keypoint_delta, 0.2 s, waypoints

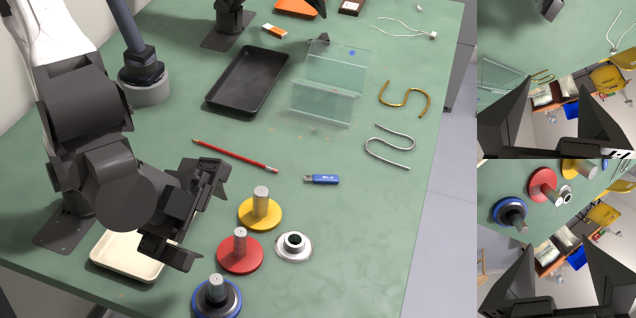R -34 529 432, 74 66 9, 37 -52 77, 75. L 212 537 1036, 55 79 -27, 78 -37 51, 75. Camera 657, 1 69 72, 100 -1 0

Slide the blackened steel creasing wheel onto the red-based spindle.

R500500500502498503498502497
